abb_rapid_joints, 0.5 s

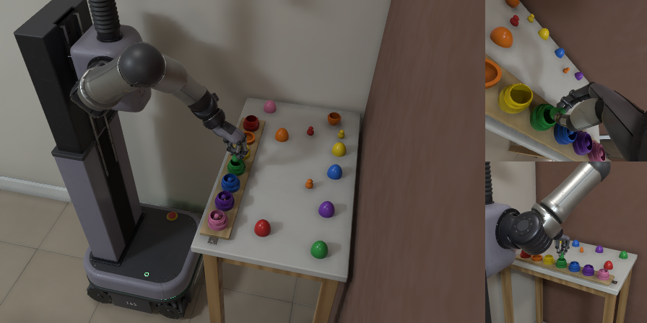R joints 137 25 35 138 -124 -58 128, 412 -76 899, 4 -2 -100, 98 -18 4, 8, tips 13 28 104, 20 48 106, 5 50 105, -8 36 47. Torso joints 739. Base. Camera 646 -999 1796, -16 70 -70, 97 23 0
MoveAbsJ [137.0,24.9,34.6,138.2,-124.4,-57.9,128.0], vmax, fine, tool0;
g_MoveTo 8.4;
Set_thumb [12.8,28.2,104.1];
Set_index [19.9,48.3,105.5];
Set_middle [5.4,50.2,105.2];
Set_ring [-8.4,35.8,47.2];
Set_torso [739.0];
Set_base [0.0,0.0,0.0];

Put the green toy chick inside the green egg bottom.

MoveAbsJ [132.4,23.8,33.7,137.7,-130.6,-59.8,132.9], vmax, fine, tool0;
g_MoveTo 0.0;
Set_thumb [13.3,33.7,102.6];
Set_index [19.4,44.8,104.1];
Set_middle [5.4,47.7,103.7];
Set_ring [-8.4,35.8,47.1];
Set_base [-0.2,-0.2,0.0];
